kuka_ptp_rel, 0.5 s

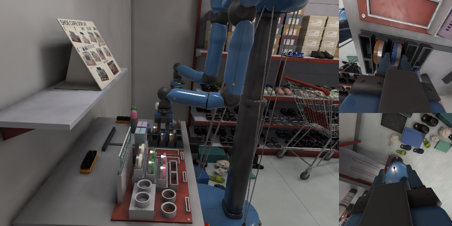R joints 52 -2 101 1 -99 0, 295 -484 927, 1 0 -100, -79 -62 -1, 59. L joints -14 -7 100 5 -92 104, 382 119 893, 0 -9 -100, 100 0 0, 34. Torso joints 836. Base. Camera 381 1239 1421, -2 -94 -35, -100 0 5

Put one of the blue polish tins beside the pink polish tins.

L: PTP_REL {A1 0.10, A2 -0.04, A3 -0.06, A4 0.00, A5 0.09, A6 -0.11}
L: GRIP(11.6)
